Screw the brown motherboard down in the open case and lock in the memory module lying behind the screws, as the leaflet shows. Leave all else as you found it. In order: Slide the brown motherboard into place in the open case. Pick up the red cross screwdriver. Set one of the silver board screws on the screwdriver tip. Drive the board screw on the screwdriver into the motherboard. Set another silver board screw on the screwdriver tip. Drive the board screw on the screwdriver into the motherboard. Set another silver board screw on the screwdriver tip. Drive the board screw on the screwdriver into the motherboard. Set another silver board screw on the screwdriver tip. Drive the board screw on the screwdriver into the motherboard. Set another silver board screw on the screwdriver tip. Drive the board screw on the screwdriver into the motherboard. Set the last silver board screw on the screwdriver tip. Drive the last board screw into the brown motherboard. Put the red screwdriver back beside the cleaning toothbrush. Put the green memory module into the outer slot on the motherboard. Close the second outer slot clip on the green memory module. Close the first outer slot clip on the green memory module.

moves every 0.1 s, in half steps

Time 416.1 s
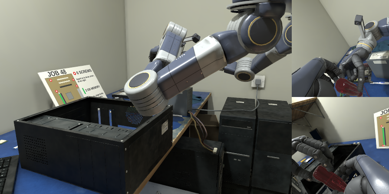C513 R521539510494541409400494503024t514527624i524567626m506565625r490542556l478542551e622535529 L520529504496590544529543414035t516479625i522427626m505430625r487432621l472430609e503532395

Li499500499
Rt504529489i498482494 Lt499499500
Li499501500
Rt504528490
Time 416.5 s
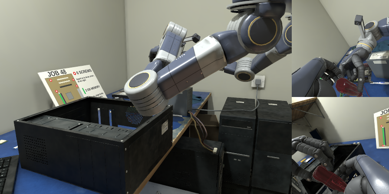C513 R521539510494541409400494503024t514527624i525567626m507565625r490543556l478542551e622535529 L520529504496590544529543414036t515479624i521427625m505429625r487428621l472426609e503532395

Rt505528490i497483495
hold
hold
Rt505527491i497484495m499490496 L512498499499500502500
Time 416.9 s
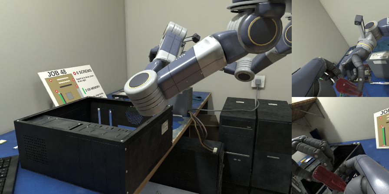C513 R521539510494541409400494503024t515527624i524567626m507565625r490543556l478542551e622535529 L521529504496590543529543414035t515478624i521428625m505429625r487428621l472426609e503532395

Rt505526491 L521496499498498504500
Rm499491496 L518496500
hold
Rt504527490
